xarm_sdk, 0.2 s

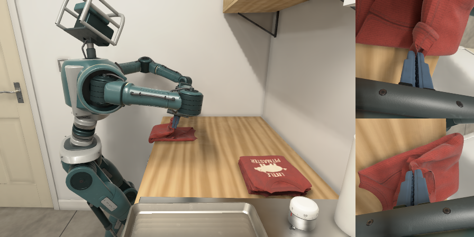R 390 -39 920, -16 27 -95, -88 40 26, 2. L 457 112 918, -26 8 -96, -87 41 26, 2. Base. Camera -3 -1076 1329, 35 88 -32, 93 -37 -1
right.set_servo_cartesian([389.7, -38.5, 919.9, 164.7, 10.2, -117.3])
right.set_gripper_position(16)
left.set_servo_cartesian([456.9, 111.7, 918.5, 164.7, -2.3, -114.7])
left.set_gripper_position(17)
base.move(0.0, 0.0, 0.0)

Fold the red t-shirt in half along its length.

right.set_servo_cartesian([398.9, -42.8, 910.3, 165.3, 10.3, -117.3])
right.set_gripper_position(0)
left.set_servo_cartesian([465.4, 107.8, 908.9, 165.7, -2.3, -114.8])
left.set_gripper_position(0)
base.move(0.1, 0.3, 0.0)
